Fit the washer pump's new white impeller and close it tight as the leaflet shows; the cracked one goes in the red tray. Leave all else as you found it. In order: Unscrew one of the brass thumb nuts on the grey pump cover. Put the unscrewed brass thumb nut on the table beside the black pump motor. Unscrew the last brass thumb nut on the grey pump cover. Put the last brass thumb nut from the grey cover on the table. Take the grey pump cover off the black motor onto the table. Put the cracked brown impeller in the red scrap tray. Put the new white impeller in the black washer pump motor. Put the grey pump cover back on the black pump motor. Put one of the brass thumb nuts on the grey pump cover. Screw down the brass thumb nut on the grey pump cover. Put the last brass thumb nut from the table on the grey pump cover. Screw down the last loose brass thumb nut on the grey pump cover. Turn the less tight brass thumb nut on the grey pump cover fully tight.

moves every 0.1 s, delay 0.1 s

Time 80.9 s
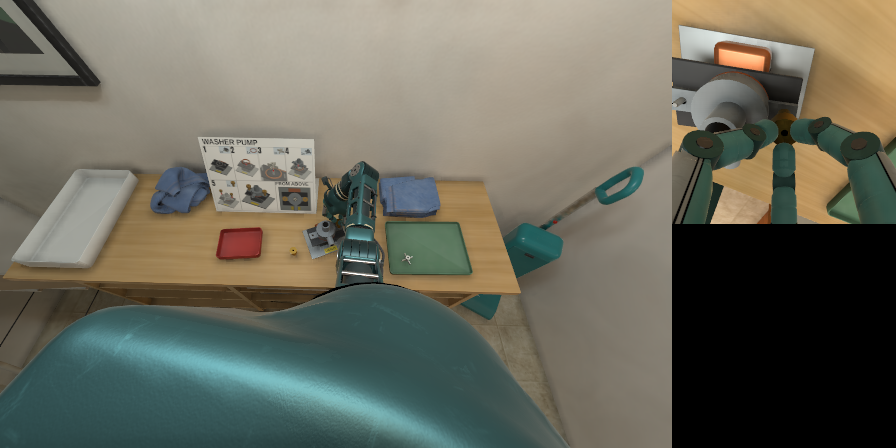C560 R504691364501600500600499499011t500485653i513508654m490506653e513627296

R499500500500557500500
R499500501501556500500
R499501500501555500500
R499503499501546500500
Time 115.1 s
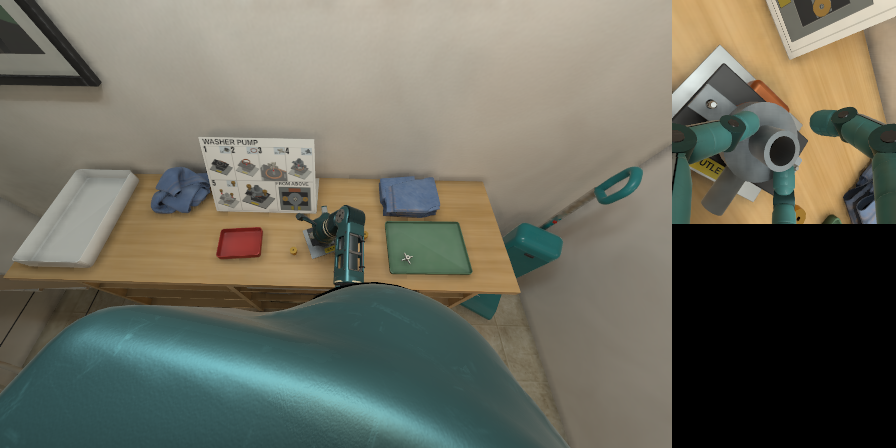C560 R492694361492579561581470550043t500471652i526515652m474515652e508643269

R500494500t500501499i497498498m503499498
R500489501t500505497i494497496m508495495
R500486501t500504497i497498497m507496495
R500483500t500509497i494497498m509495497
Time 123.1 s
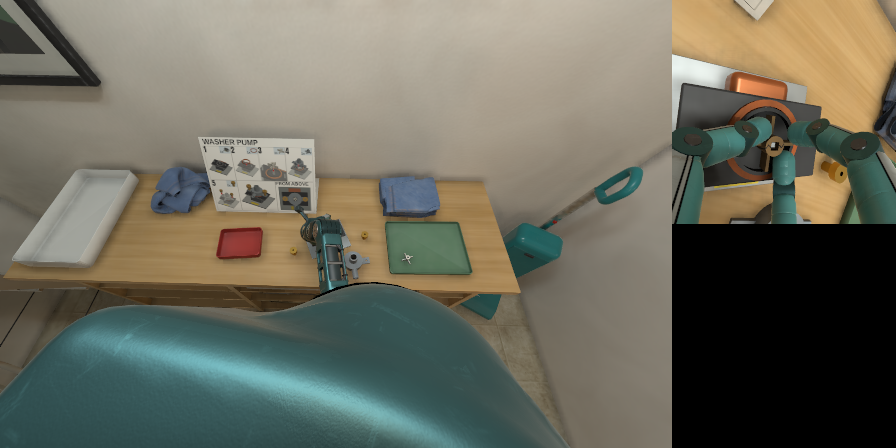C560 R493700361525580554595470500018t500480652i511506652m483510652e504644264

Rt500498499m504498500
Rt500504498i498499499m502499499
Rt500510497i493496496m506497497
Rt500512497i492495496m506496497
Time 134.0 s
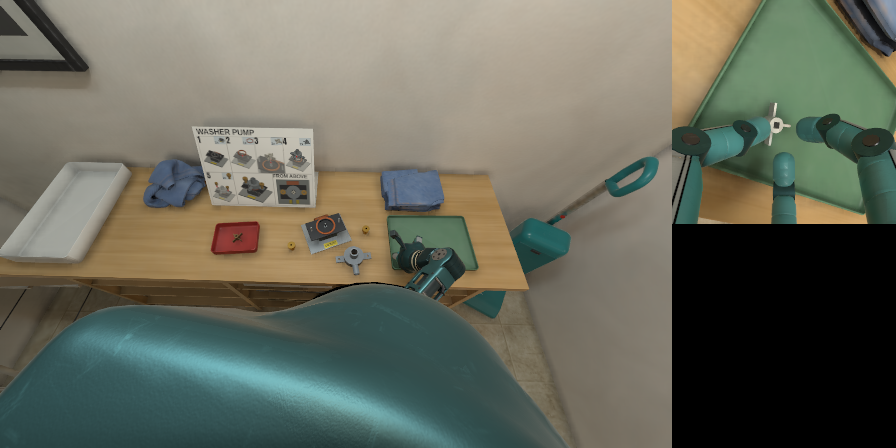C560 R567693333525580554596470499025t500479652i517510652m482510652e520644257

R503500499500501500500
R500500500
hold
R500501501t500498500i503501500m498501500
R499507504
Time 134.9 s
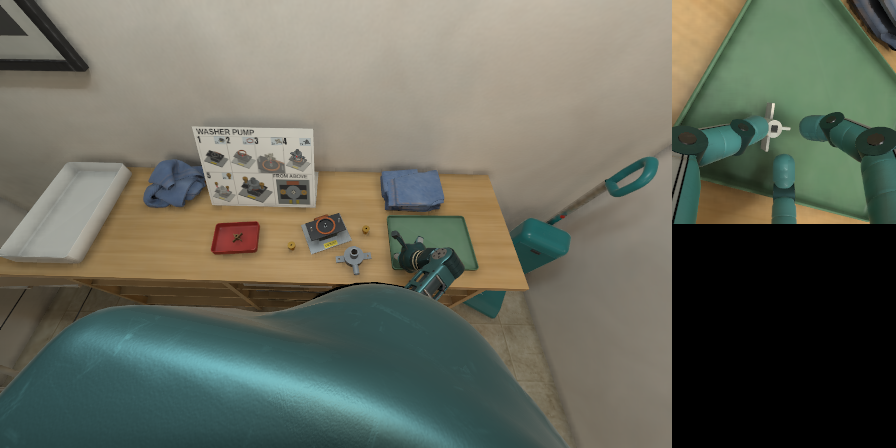C560 R568699335526581553595470499029t500477652i520511652m480511652e523644259

R502508505
R501504503
hold
hold
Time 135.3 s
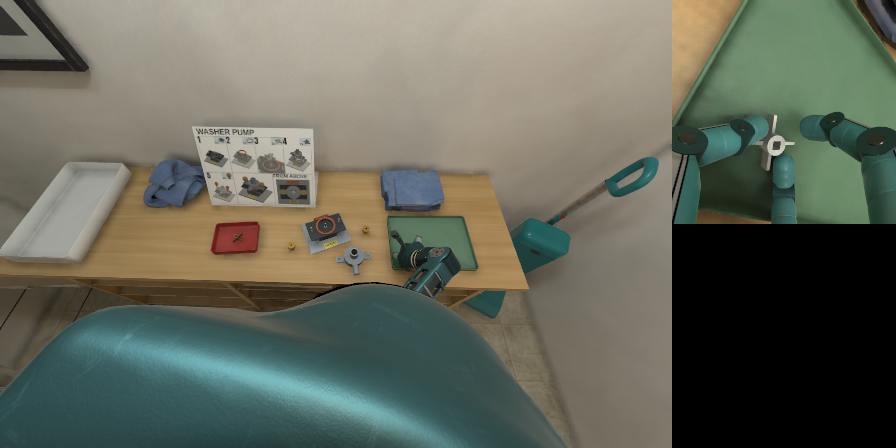C560 R569703338526581553595470499029t500477652i520511652m480512652e524643261

hold
Rt500505500i496497500m504498500
Rt500511500i491495500m509495500
Rt500508500i493496500m507496500
Rt500503499i495497498m504497498
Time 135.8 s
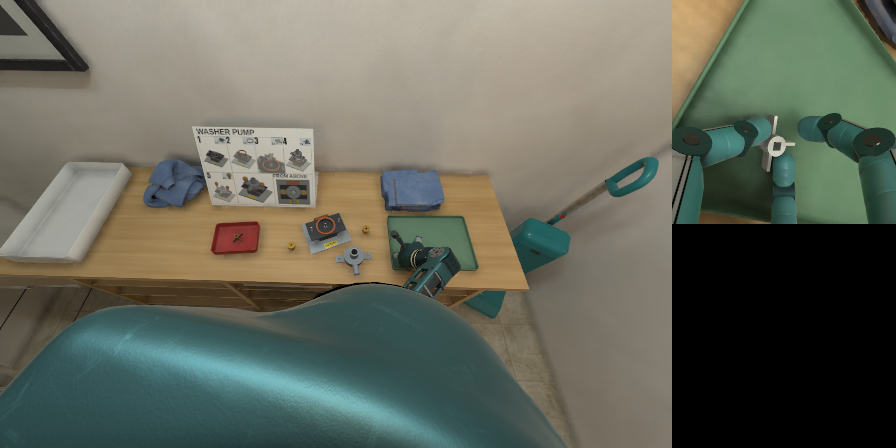C560 R569703338526581553595470499022t500482652i517510653m483510652e524643261

Rt500505496i493496495m509495495
Rt500509494i489494493m513493492
R500497500m511493494
R500493500t500510496i494497497m512493494
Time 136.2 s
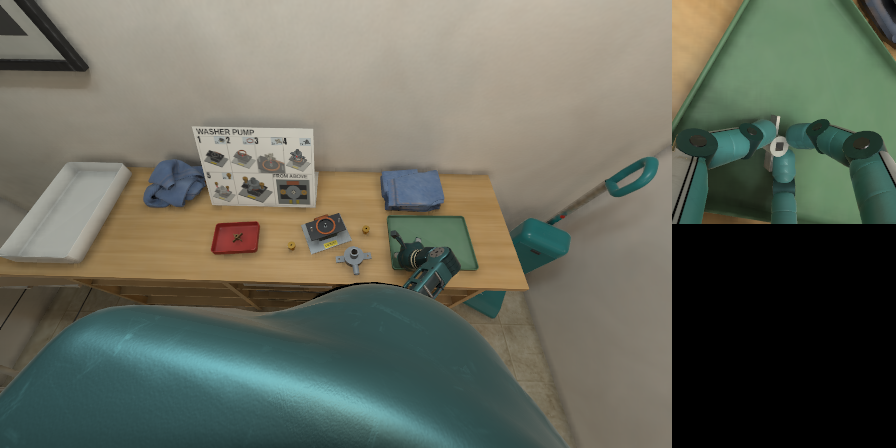C560 R569703338526581553595470499013t500484652i510506649m486508652e524643261

R500488500i498499499
R500483500i499499500
R500484500m512492493
R500492500
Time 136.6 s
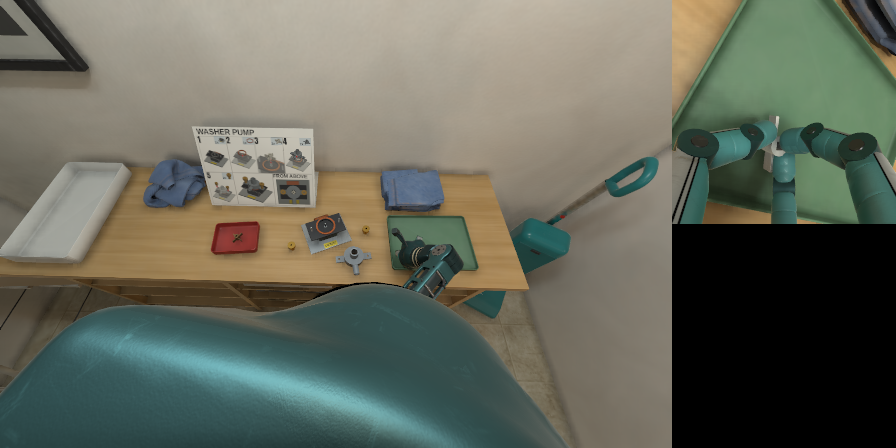C560 R569698338526581553595470499008t500485652i505503647m486508652e524643261

hold
Rm512492493
Rm511491493
R500497500m511491493
R500491500m511491493e500491500
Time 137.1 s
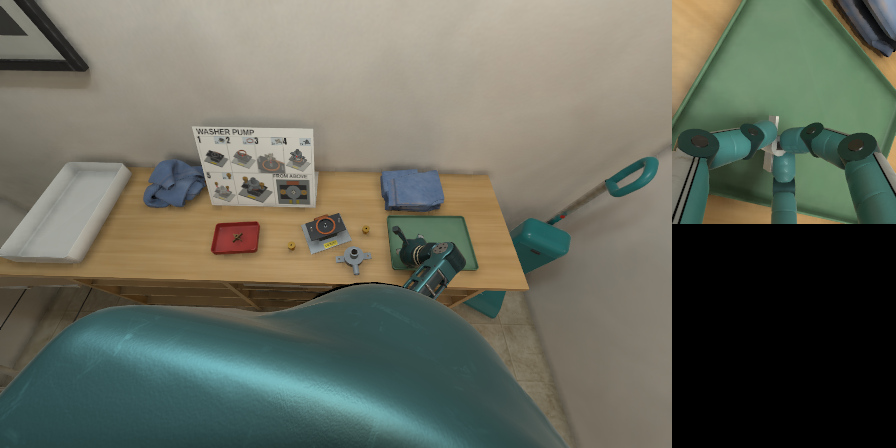C560 R569696338526581553595470499008t500485652i505503647m486508652e524643261

R500483500i500499500m511491493e500482500
R500478500i500499500m511491493e500478500
R500478500i500499500m511490493e500479500
R500482500i500499500m511490493e500480500
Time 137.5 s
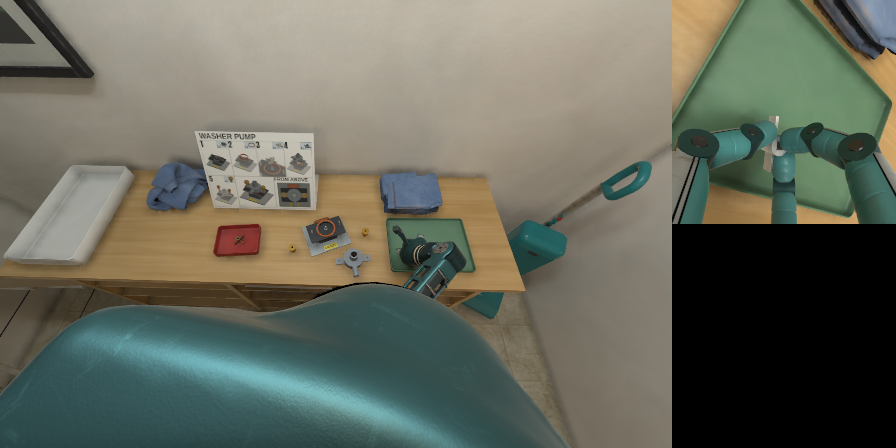C560 R569695338526581553595470499008t500485652i505503647m486508652e524643261

R500490500i500499500m511490493e500488500
Ri500499500m511490493
Ri500499500m510490493
Ri500499500m510489493
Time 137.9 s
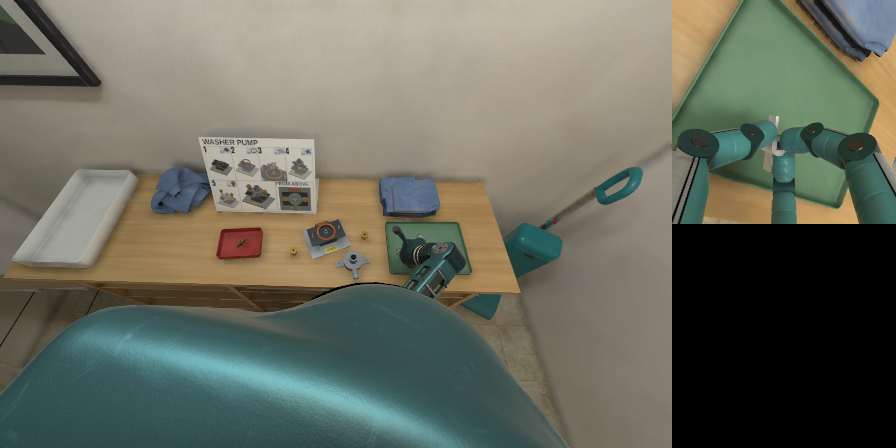C560 R569696338526581553595470499008t500485652i505503647m486508652e524643261

R500500500i500499500m510489493
Rt499510495i500499500m510489493
R493499502t499510495i500499500m510489493
R484499505501500500500t499510495i501499500m510489493
R472498508t499510495i501499501m510489493
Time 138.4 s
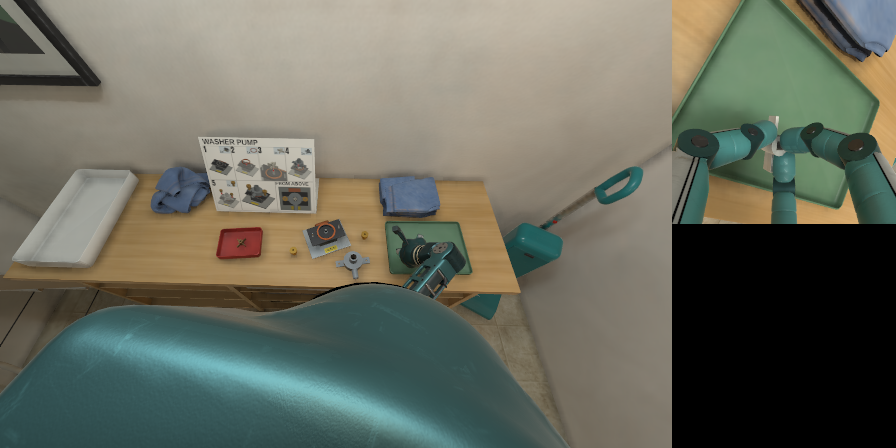C560 R568696338526581553595470499008t500485652i505503647m486508652e523643261

R464498510501500499500t499510495i501499501m510489493
R457498512502500499500t499510495i501499501m510488493
R453497513t499510495i501499500m510488493
R451497513502499500500t499510495i501499500m510488493
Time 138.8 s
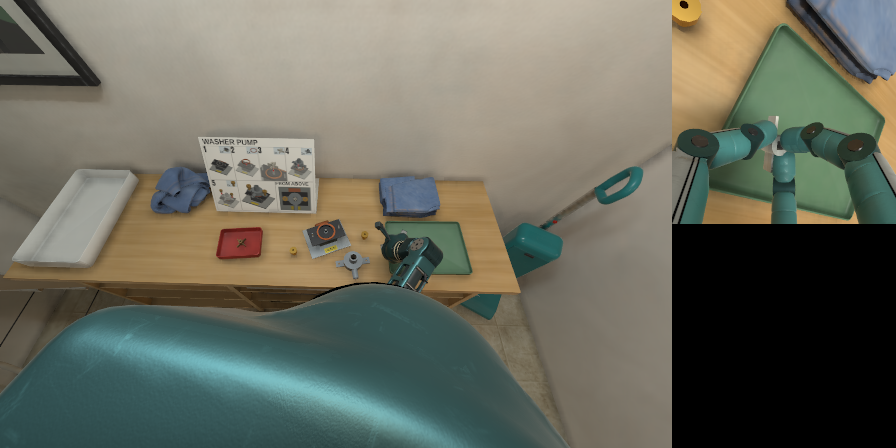C560 R554695342527580554595469498008t500485652i505503648m486508652e516645257

R451497514502499499500t499510495m510488493
R451497514502499499500t499510495i501499501m510488493
R452497514503499500500t499510495i501500501m510488493
R451498513502499500500t499510495i501500501m510488493
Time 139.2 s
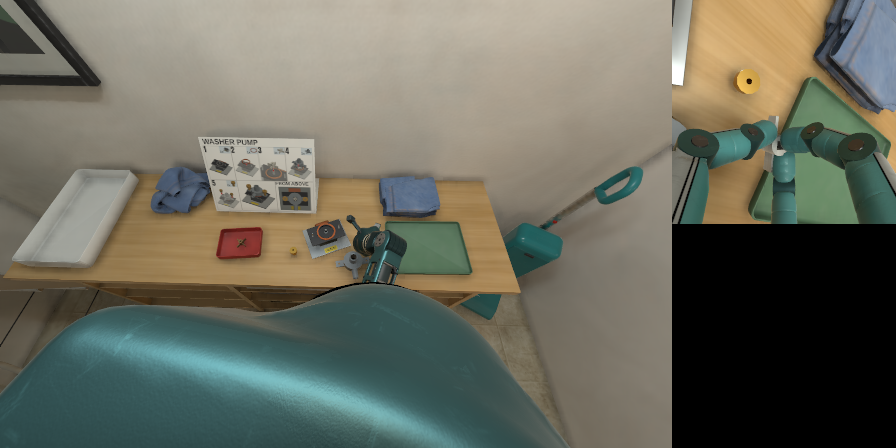C560 R533693349528578556594467498008t500485652i505503648m486508652e510646254

R451498514502499500500t499510495i501499501m510488493
R452497514502499500500t499510495i502499501m510488493
R453498513502499500500t499510495i501499500m510487492
R457499512502499499500t499510495i501499500m510487492
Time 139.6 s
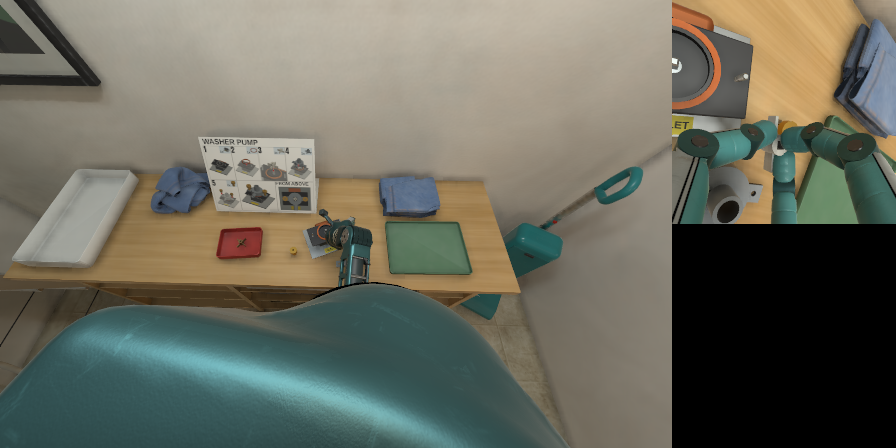C560 R515693354528576558594467498009t500485652i505503648m486508652e507646255

R463500511t499510495i502499500m510487492
R471500509501499500500t499510495i502499500m510488493
R478500506t499510495i502499500m509488493
R487500503t499510495i502499501m509488493
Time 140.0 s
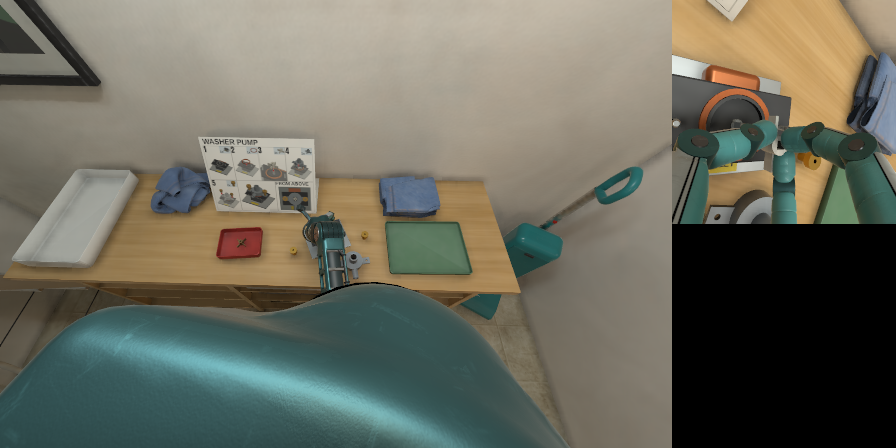C560 R497692359529575560594466497009t500485652i506503648m486508651e505645259

Rt499510495i501499501m509488493
Rt499510495i501499501m509488493
Rt499510495i501499500m509488493
R500500500501500500500t499510495i501499500m509488493
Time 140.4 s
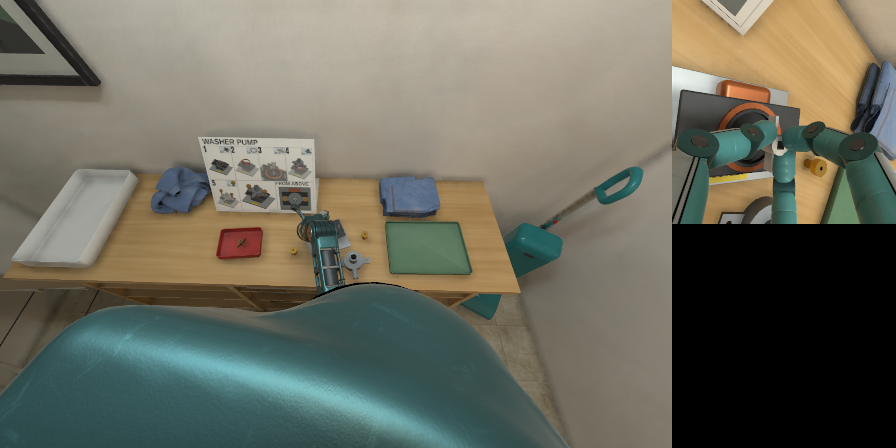C560 R493692360529575560594466498009t500485652i506504649m486508651e504645260

R500502500502500500500t499510495i501498500m509488493
R500504499502499500500t499510495i501498500m509488493
R501506498502499500500t499510495i501498500m509488493
R501506499502500500500t499510495i501498500m509488493
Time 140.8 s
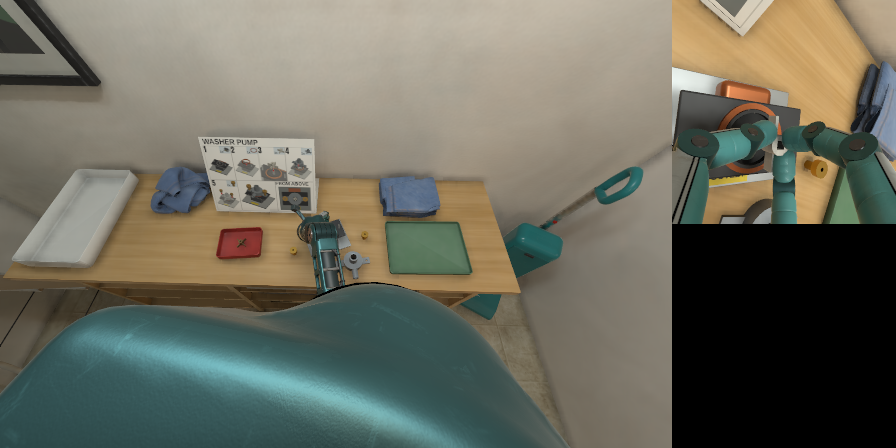C560 R493693360528573562594466498009t500485652i506504648m486508651e504645259

R500506500t499510495i501498500m509488493
R499506500t499510495i501498500m509488493
R500505500t499510495i501498500m509488493
R500505500t499510495i501498500m509488493
